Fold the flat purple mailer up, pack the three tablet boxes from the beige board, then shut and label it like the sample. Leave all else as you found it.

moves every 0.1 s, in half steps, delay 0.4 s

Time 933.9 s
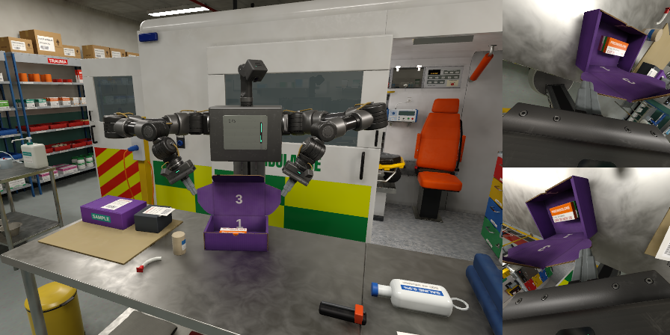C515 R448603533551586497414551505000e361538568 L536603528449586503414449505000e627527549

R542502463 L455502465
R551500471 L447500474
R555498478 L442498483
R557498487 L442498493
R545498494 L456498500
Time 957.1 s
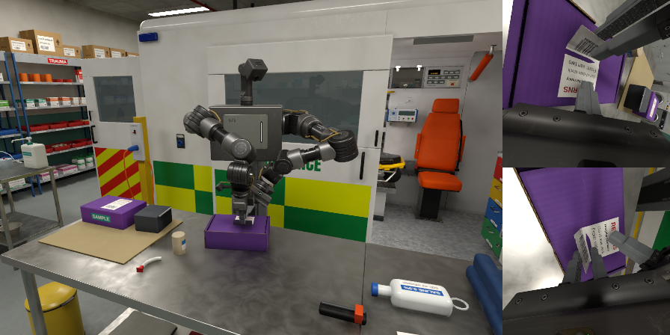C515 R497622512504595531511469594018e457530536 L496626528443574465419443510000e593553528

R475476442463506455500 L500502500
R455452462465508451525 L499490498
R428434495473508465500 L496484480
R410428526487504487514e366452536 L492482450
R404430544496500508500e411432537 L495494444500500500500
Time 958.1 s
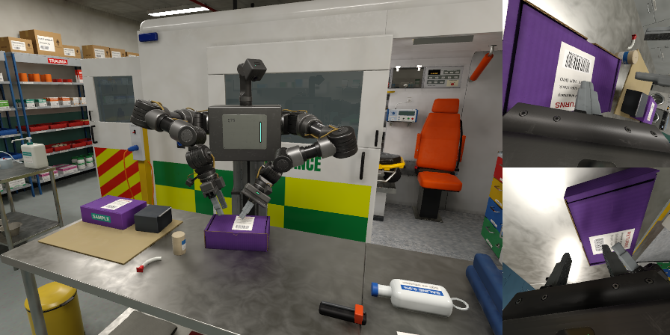C515 R477607506535593495512501599064e405523540 L495623519444575466418443510000e593549528

L498502501
L500490500
L498482478
L492480447
L491492440e495488497
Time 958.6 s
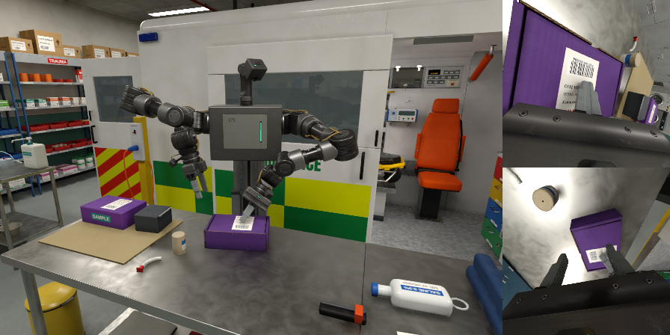C515 R459596514527596496512501599069e391510549 L495626518443575465419443510000e594552528

L494506458e493498498
L499520483
L501524494
L503520500
L501512502
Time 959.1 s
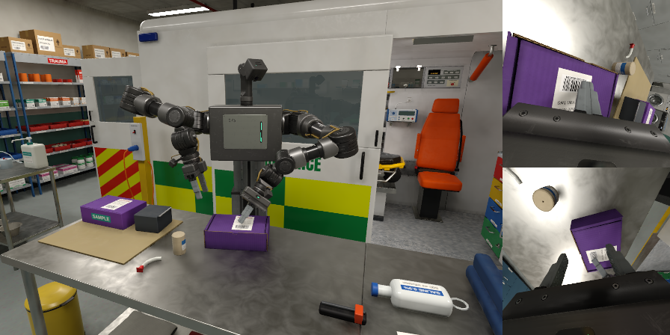C515 R459596514526596496512500599069e391510549 L494624509444575466418443510000e592549528

hold
hold
hold
hold
hold
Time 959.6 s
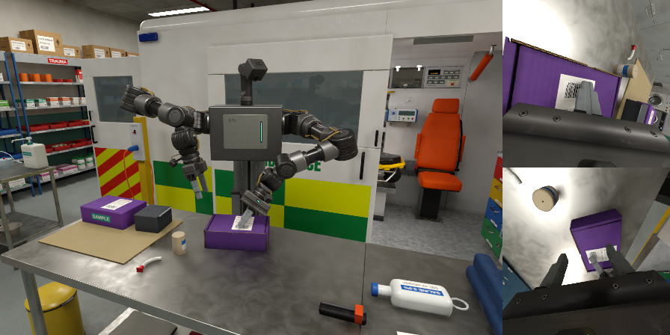C515 R459596514526596496512500599069e392510549 L494626508443574465419443510000e593551528

R497500497
hold
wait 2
L515470503
L534430506502500499524
L559408508
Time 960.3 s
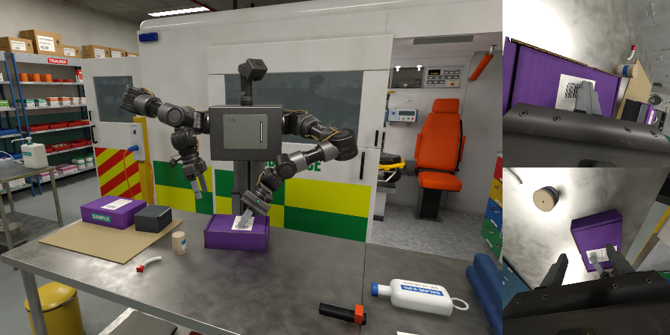C515 R459596514526596496512500599069e391510549 L494626508443574465419442510000e593551528

L578420513500500500540e577430530
L594432513500500500535
L598436512500500500540
L600440511502500499529
L593444508
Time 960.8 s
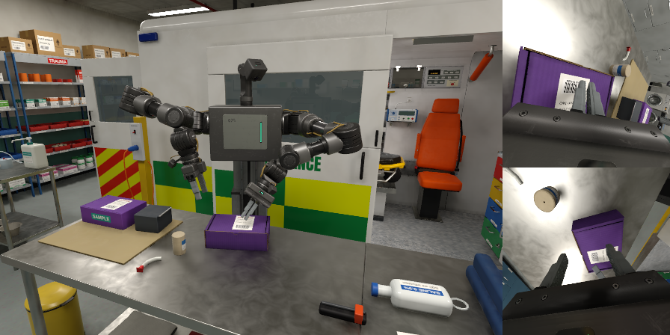C515 R459597513526596497512500599069e391510549 L499616509443575465419443510012e599543529

R500500500 L560462507
L527484504
hold
hold
hold
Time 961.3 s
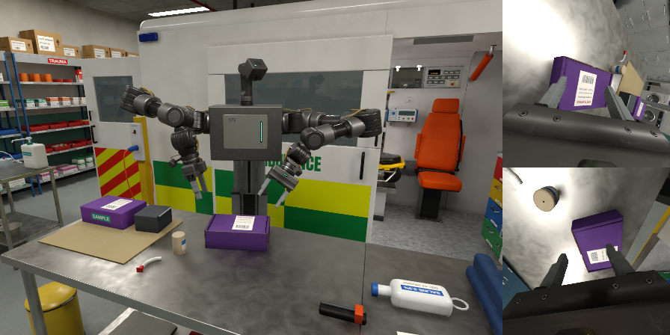C515 R459596513526596497512500599069e391510549 L522601511444575465418443510070e621532543

hold
hold
L504498502
L506500501
hold
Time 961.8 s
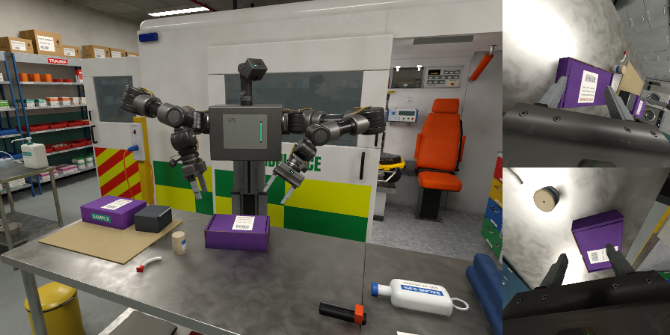C515 R459596513526596496512500599069e391510549 L525599512444575466418443510070e624531545

hold
hold
hold
hold
hold
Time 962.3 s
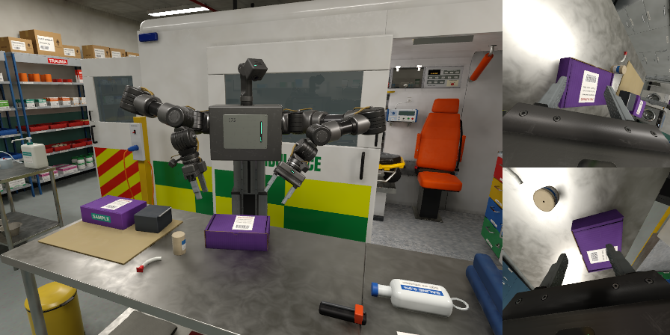C515 R459596513526596496512500599069e392510549 L526599512444575466418443510070e625531546

hold
hold
hold
hold
hold
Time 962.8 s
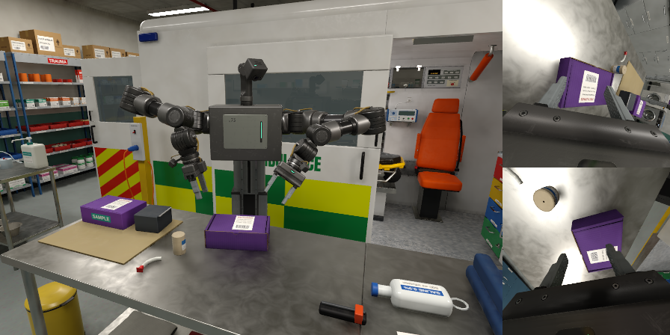C515 R459596513526596496512500599069e392510549 L526599512444575466418443510070e625531546

hold
hold
hold
hold
hold
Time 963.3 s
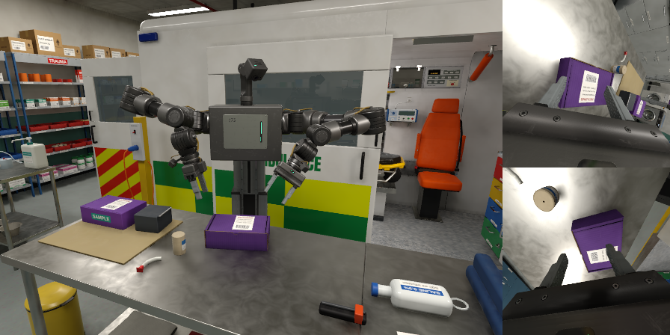C515 R459596513526596496512500599069e392510549 L526599512444575466418443510070e625531546

done
